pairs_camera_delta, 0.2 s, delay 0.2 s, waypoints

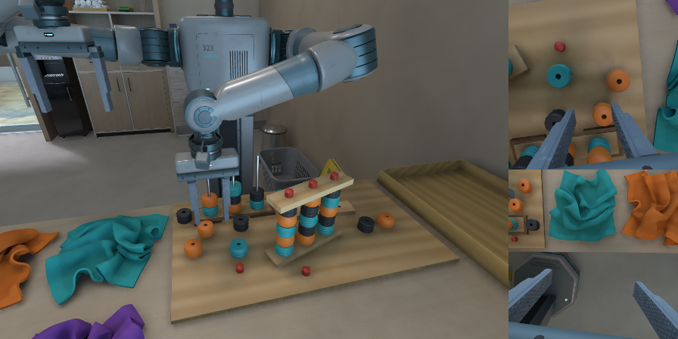R -416 -149 634, -2 87 49, -99 4 -10, 128. L -101 112 646, -1 87 49, -97 11 -21, 56. Base. Camera 495, 2 -87 -48

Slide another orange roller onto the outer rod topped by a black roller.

R: position x=+1 y=+0 z=+1 rotation rx=-0.1 ry=+0.0 rz=+0.0 | L: position x=-40 y=+33 z=-34 rotation rx=-1.2 ry=-0.1 rz=+0.2 | base forward=-1 left=+0 turn_left=+0.0
